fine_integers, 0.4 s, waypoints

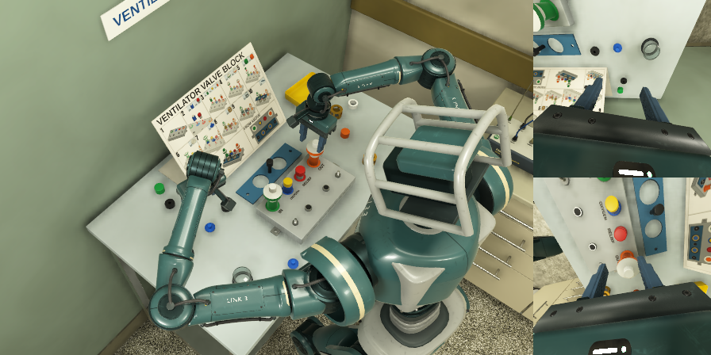R 458 -76 168, -1 6 -100, 98 22 1, 52. L 453 299 224, 30 0 -96, 0 100 0, 66. Base. Camera -213 564 1299, 47 -33 -82, -59 -81 -1
45808,-7646,16813,-19316,-24166,-693,5246,45262,29904,22366,-20,28421,67,6643,0,0,0

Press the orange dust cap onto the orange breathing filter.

49312,-19088,14027,-19450,-24753,-107,5246,45265,29925,22353,-22,28423,75,6643,-9,-4,0
